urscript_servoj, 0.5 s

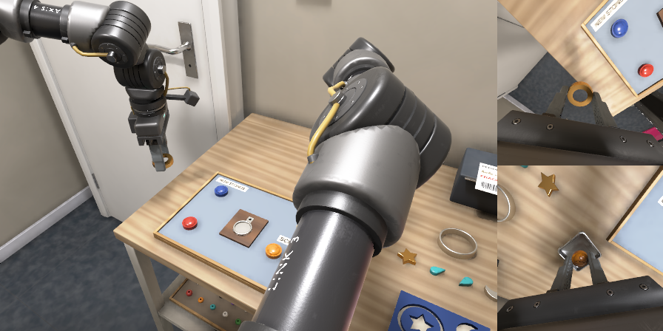R joints 108 1 -139 43 -68 47 89, 691 -202 51, 0 0 -100, -71 71 0, 29. L joints 119 23 -118 97 -71 24 -74, 549 210 82, 0 0 -100, -82 -57 0, 44. Torso joints 569. Camera 126 -305 546, 65 44 -61, 53 -85 -4
servoj([1.8851, 0.0187, -2.4190, 0.7518, -1.1852, 0.8165, 1.5455]) # right
rq_move(188) # right
servoj([2.0800, 0.4099, -2.0646, 1.6889, -1.2454, 0.4262, -1.2983]) # left
rq_move(153) # left
set_torso([0.569])

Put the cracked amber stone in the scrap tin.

servoj([1.8500, 0.0303, -2.3952, 0.7597, -1.1700, 0.7711, 1.5571]) # right
rq_move(195) # right
rq_move(176) # left
